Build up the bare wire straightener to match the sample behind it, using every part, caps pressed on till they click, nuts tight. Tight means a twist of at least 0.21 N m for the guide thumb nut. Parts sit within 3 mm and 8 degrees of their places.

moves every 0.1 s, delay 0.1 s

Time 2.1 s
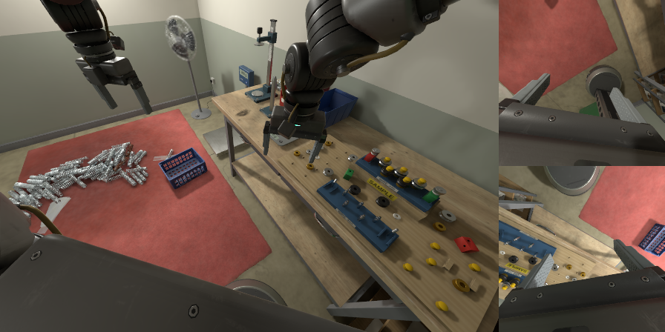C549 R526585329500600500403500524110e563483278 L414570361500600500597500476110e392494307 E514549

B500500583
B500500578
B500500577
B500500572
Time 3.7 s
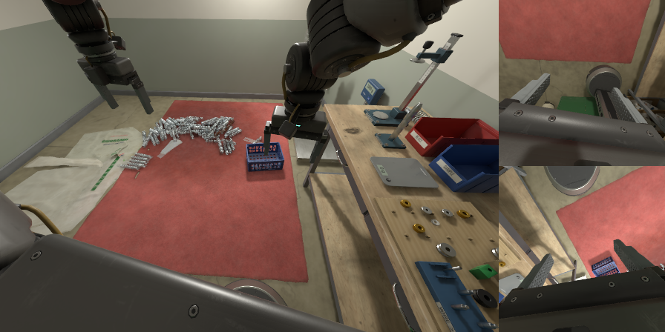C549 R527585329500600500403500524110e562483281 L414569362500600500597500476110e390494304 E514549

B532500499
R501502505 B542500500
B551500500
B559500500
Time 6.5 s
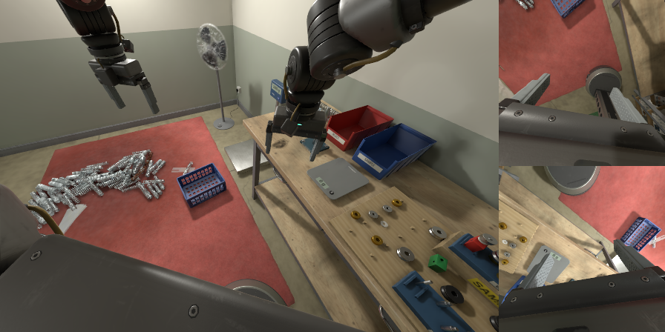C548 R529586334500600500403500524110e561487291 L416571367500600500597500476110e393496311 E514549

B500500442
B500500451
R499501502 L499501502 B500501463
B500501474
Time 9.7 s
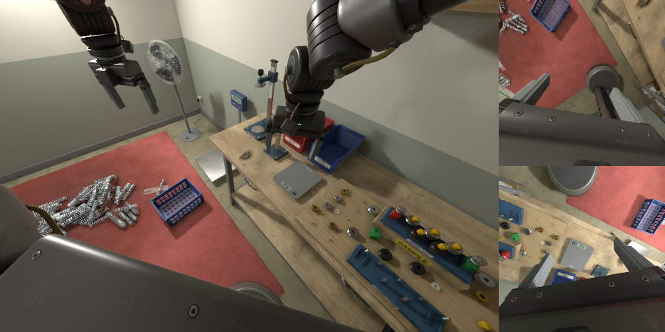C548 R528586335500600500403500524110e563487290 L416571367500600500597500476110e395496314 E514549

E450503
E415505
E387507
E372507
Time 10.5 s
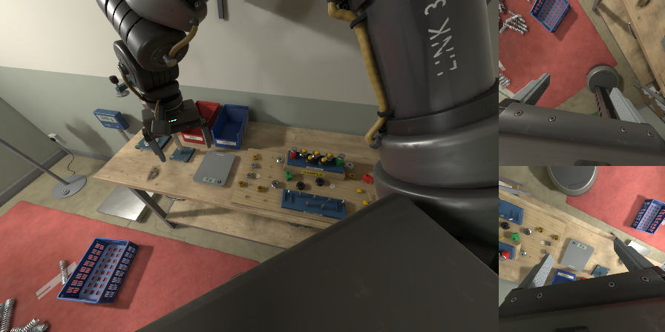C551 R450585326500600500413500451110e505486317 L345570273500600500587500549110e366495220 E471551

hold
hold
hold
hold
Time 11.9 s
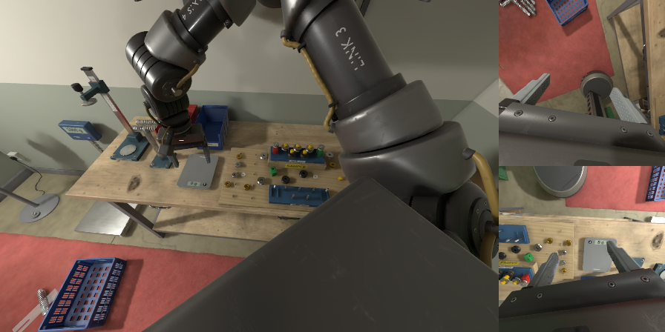C551 R455608337500600500401500486080e506504342 L323579248500600500564500577110e363500208 E468552

R519544528501524500500e524535533 L466541476500485501500
R519545528501524500500e523536529 L466541476500486500500
R518546527500523500500e524539527 L465541477500486500500
R517548525500523500500e522539523 L465541477499485500500
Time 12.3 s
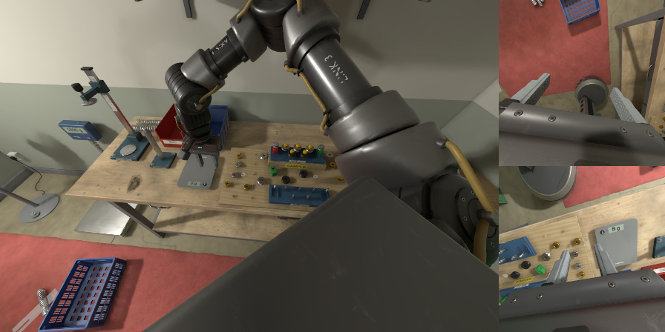C551 R463624348499600500402499518044e512522356 L311594239500600500548500588110e356511205 E468552

R515550524500524499500e520536519 L464542476499485501500
R513551520500523499500 L464541476500485501500
R510552516500523500500 L464541475500485501500
R507552512500521500500 L463540475500486501500
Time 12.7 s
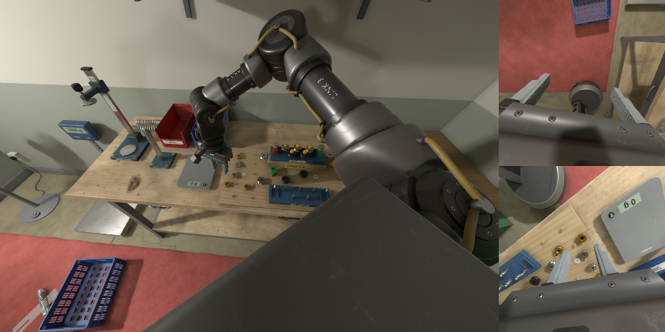C551 R470643356500600500412500547044e517539363 L298610229500600500530500595110e350524206 E468552

R505551510500519500500e512539508 L464539476500486501500
R503545507500512500500e510534505 L469532481500488501500
R502535505e509523504 L476524487500491501500
R500521503501501500500 L484513493
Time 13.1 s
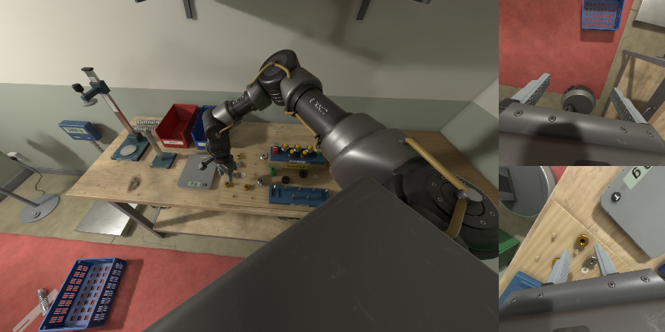C551 R473662360500600500426500567044e519557366 L287626220500600500513500599110e346539210 E468552

L490505497500498501500
hold
hold
hold
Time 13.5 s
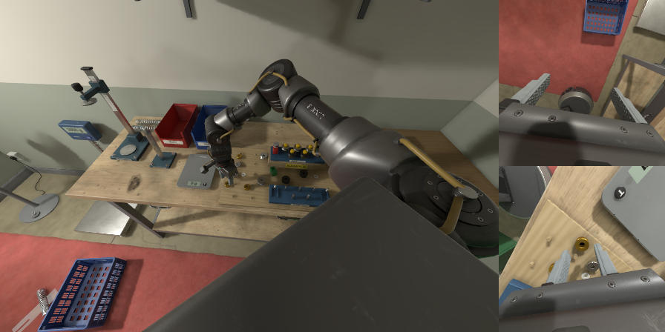C551 R473666360500600501427499568044e518560366 L284628218499600500509500600110e345543212 E468552

hold
hold
R498504503 L495502502
R498505503 L494502502
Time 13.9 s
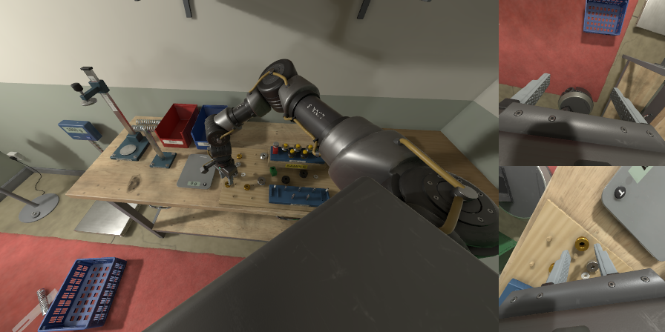C551 R473666360500600501427499568044e518560365 L284628218499600500509500600110e345543212 E468552

R498504503 L494502502
R498503503
hold
hold
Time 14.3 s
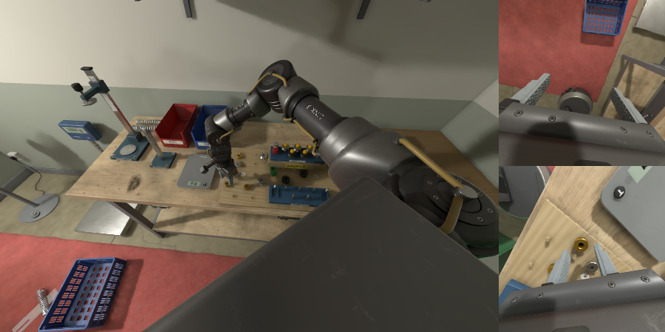C551 R472666360500600501427499568044e518560365 L283628219499600500509500600110e345543212 E468552

R500510501499500500500e510505504
R500518500e511513503
R501522501e509514502
R499518502e508508502
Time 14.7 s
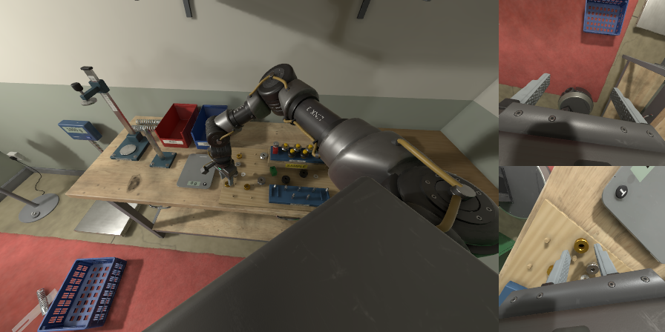C551 R473669360500600500427500568044e519564366 L283628219499600500509500600110e345543212 E468552

R499516502
R499513501
R498507502
hold
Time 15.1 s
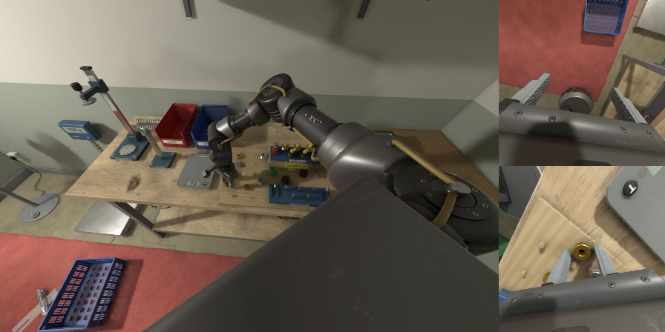C551 R473674360500600500427500568044e518568365 L284628218499600500509500600110e345543212 E468552

hold
R499503502500500499474
hold
hold
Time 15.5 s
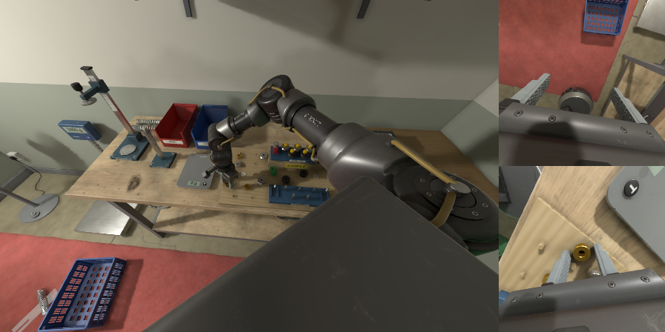C551 R473674360500600500427500568041e518569365 L283628219499600500509500600110e345543212 E468552

hold
hold
hold
R501491501
R504479500500502500500
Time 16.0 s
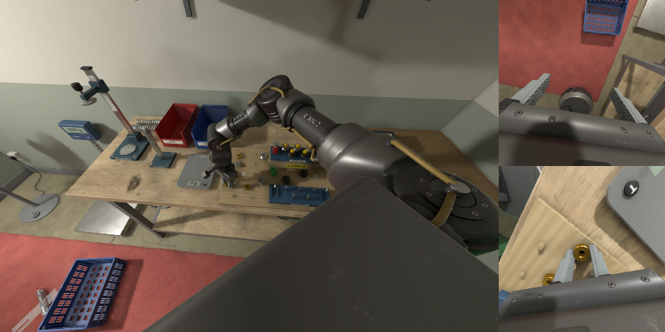C551 R473674360500600500427500568029e518569365 L283628219499600500509500600110e345543212 E468552

R514469498500510500500
R526468494499519500500
R536473492499527500500
R541479491499532500500
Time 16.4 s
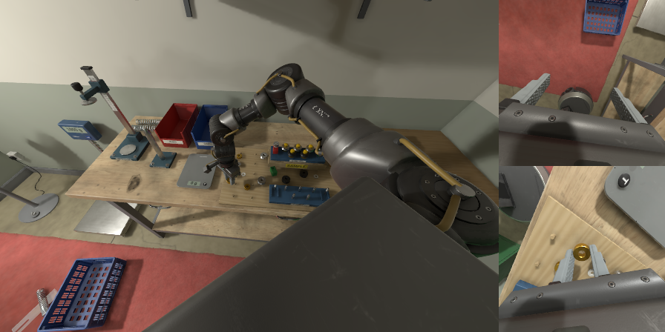C551 R480662358500600500438500579029e530560369 L284628219499600500509500600110e345543212 E468552

R544487490499535499500
R544490490499536499500
R544494489499536499500e548491503
R544495488500536500500e549491501
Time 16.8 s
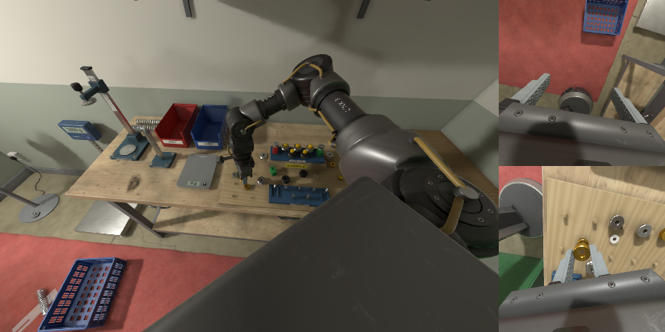C551 R494657354500600500474500597029e542558370 L283628219499600500509500600110e345543212 E468552

R545497488500536500500e550493498 Le501487479
R546498489500536500500e551495496
R546499489499535499500
R546500489499535499500
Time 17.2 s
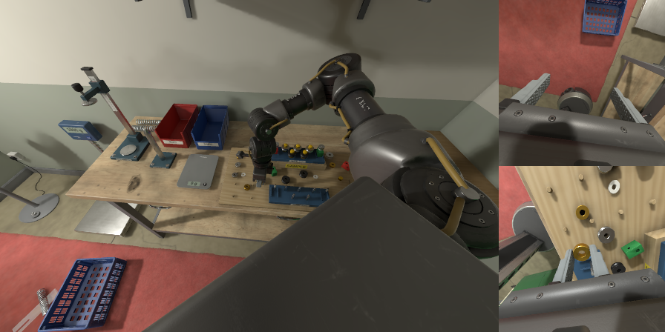C551 R512655349499600500522500598029e560558370 L283628219499600501509499600110e345543212 E468552

R545501489499535500500
R545502489500536500500
R546504489500536499500
R545506489500534499500
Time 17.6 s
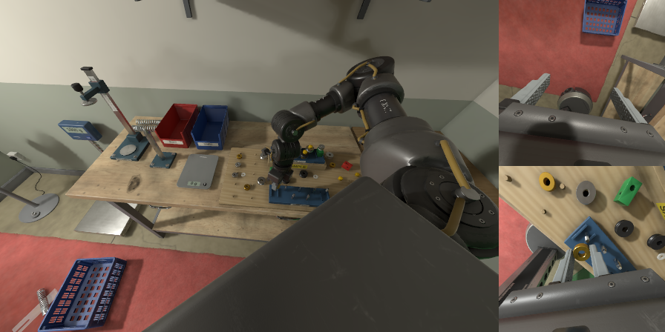C551 R530655344499600500564501577029e579558366 L283628219499600501509499600110e345543212 E468552

R539511491499529500500
R530515493499522500500 L496504499
R517515497500513499500
R507511500
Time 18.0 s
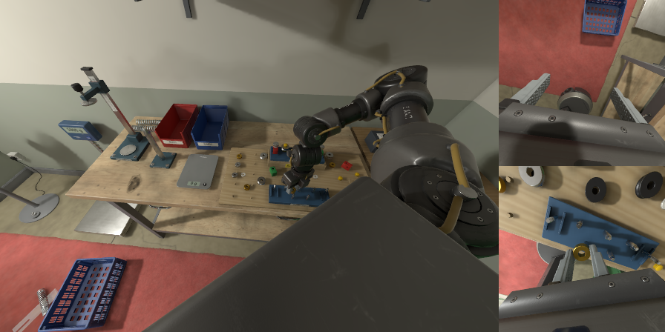C551 R546658340499600500590501544029e595562358 L283628219499600501509499600110e345543212 E468552

R500506502e513506493
Re513504493
R500502501
hold
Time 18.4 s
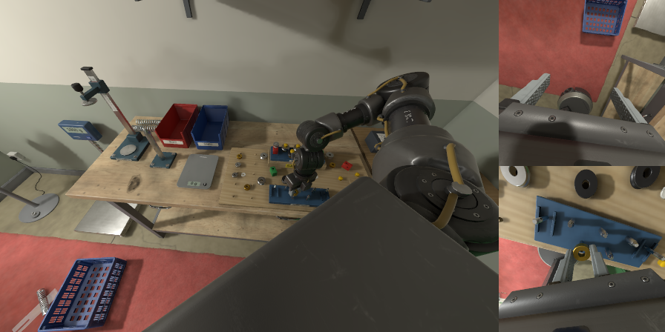C551 R547660340500600500591500541029e596564358 L283628219499600501509499600110e345543212 E468552

hold
hold
hold
hold
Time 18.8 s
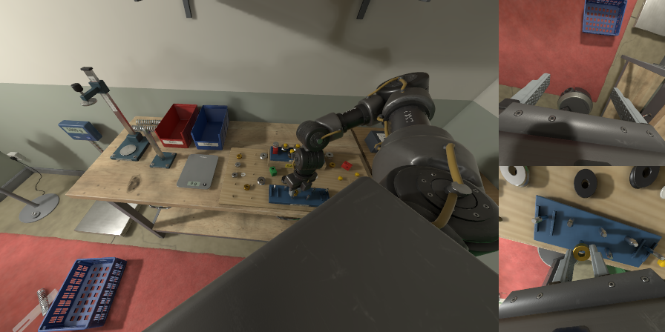C551 R547660340500600500591500542029e596563358 L283628219499600501509499600110e345543212 E468552

R500501501
hold
hold
hold
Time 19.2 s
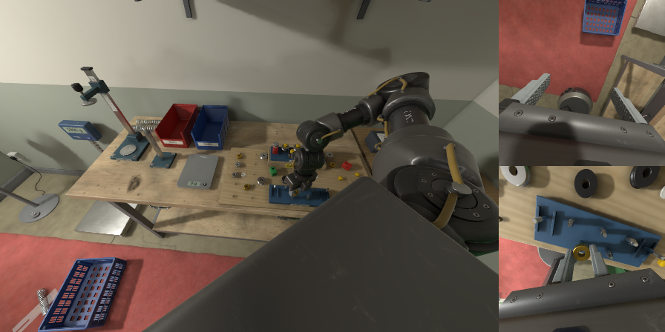C551 R547660340500600500591500542029e596563358 L283628219499600501509499600110e345543212 E468552

hold
R500503501
R500503500499500500500
R500503500
R499504500
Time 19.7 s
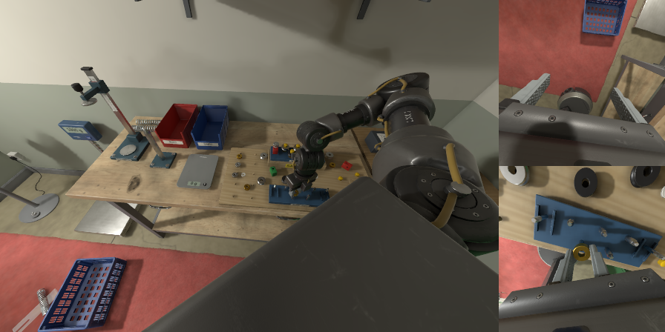C551 R547660339500600500591500542029e596564358 L283628219499600501509499600110e345543212 E468552

R499506501
R499507502
R500508502
R500508501
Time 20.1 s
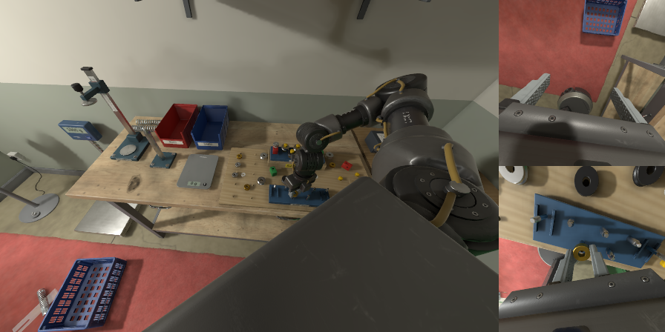C551 R547662339500600500591501541029e596564358 L283628219499600501509499600110e345543212 E468552

R500508501
R500508501
R500508502
R500508501
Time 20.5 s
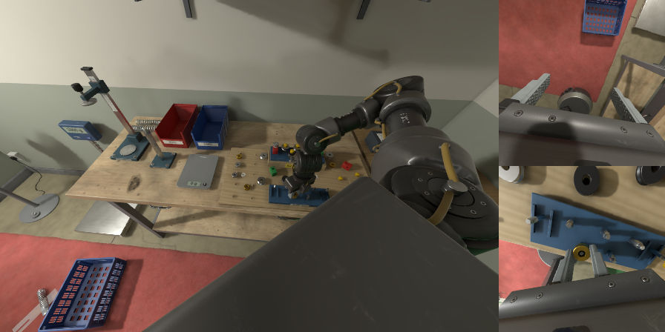C551 R547665339500600500591501542029e595566358 L283628219499600501509499600110e345543212 E468552

R500508501
R500509501
R500508502
R500508501
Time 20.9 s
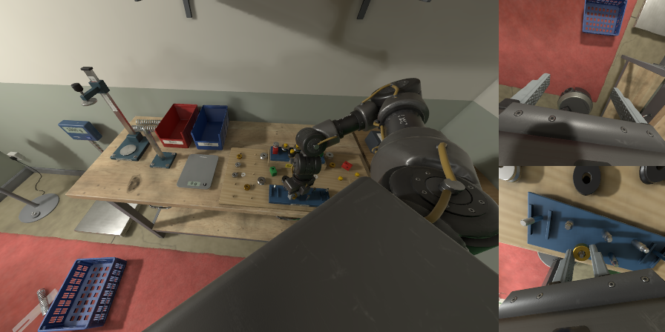C551 R547667339500600500591501542029e595568358 L283628219499600501509499600110e345543212 E468552

R500508501
R500509501
R500508502
R500507501
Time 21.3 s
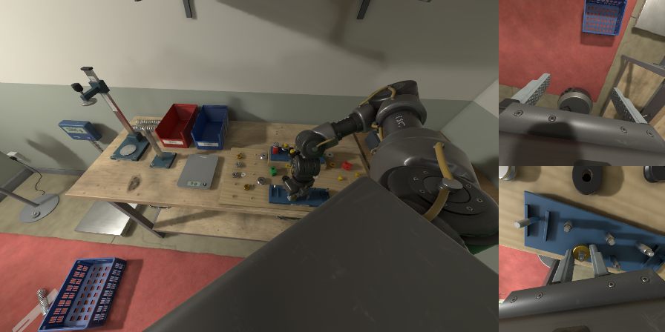C551 R547669339500600500591501542029e595569358 L283628219499600501509499600110e345543212 E468552

R500505501
R500504501500500500512
hold
hold
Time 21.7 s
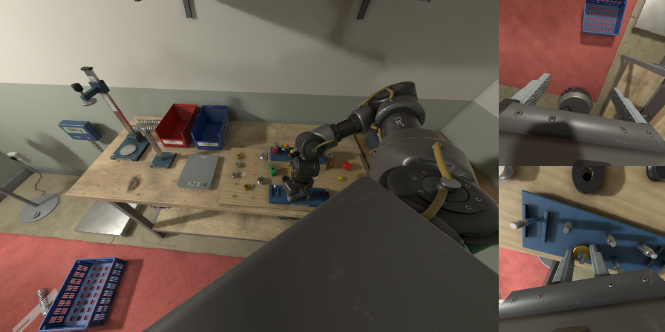C551 R547671339499600500591501542029e595570358 L283628219499600501509499600110e345543212 E468552

hold
hold
R499502502
hold
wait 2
